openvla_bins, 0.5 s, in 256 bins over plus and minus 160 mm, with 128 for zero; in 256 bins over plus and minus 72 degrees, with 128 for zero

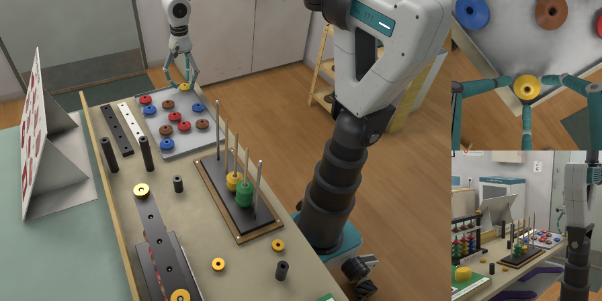R -156 -254 1276, 0 70 71, -78 -45 44, 53, tips 0 -33 199, 29 17 199, -29 17 199. Base. Camera 765, 0 -70 -71

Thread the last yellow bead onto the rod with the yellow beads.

128 131 131 128 128 128 39 128 134 128 123 125 128 132 125 128 128 128 128
